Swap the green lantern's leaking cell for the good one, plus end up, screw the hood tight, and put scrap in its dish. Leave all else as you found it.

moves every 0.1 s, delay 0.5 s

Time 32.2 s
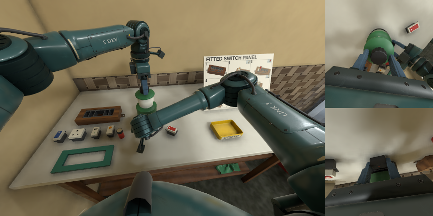C541 R482604341494576564400500491039e555537319 L480563358500600500519500402054e434513300 E491541

hold
hold
hold
L500500500500496500500
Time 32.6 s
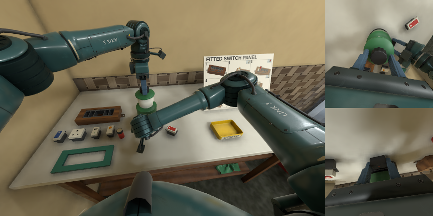C541 R482604341494576564400500491039e555537319 L480562358500600500517500401045e434513300 E491541

L500500500500477500500
L500500500500458500500
L500500499500449500500
L500500499500447500500
L500500499500446500500
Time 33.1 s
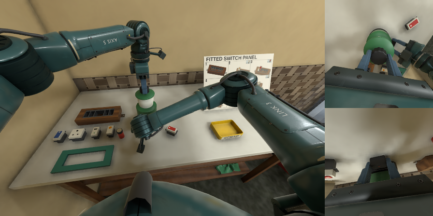C541 R482604341494576564400500491039e555537319 L480562358500600500519500402041e434513300 E491541

L500500500500446500500e503493498
L500500500500447500500
L500500500500446500500
L500500499500446500500
